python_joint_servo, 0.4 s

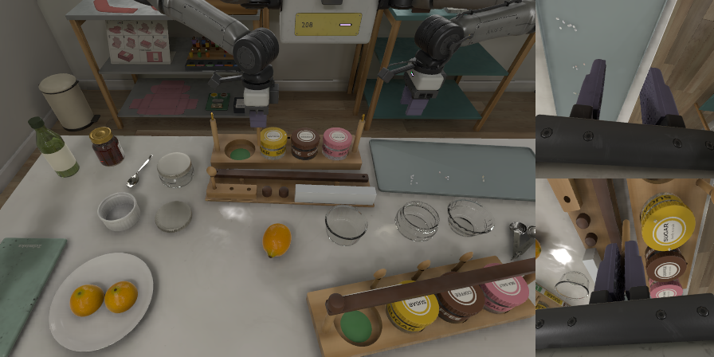R joints 114 42 -119 107 -77 73 -30, 511 -211 178, 1 0 -100, -100 3 -1, 6. L joints 100 46 -99 120 96 -85 -18, 444 183 177, 0 0 -100, -100 1 0, 38. Torso joints 387. Base. Camera 1133 -179 646, -68 -1 -74, -1 100 -1
right.servo_j([1.988, 0.727, -2.074, 1.862, -1.340, 1.278, -0.517])
right.gripper.move(0.006)
left.servo_j([1.750, 0.809, -1.725, 2.091, 1.667, -1.488, -0.309])
left.gripper.move(0.038)
torso.move(0.387)
base.move(0.000, 0.000, 0.000)

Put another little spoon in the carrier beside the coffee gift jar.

right.servo_j([2.034, 0.661, -2.063, 2.118, -1.354, 1.226, -0.219])
right.gripper.move(0.000)
left.servo_j([1.749, 0.809, -1.726, 2.091, 1.665, -1.488, -0.309])
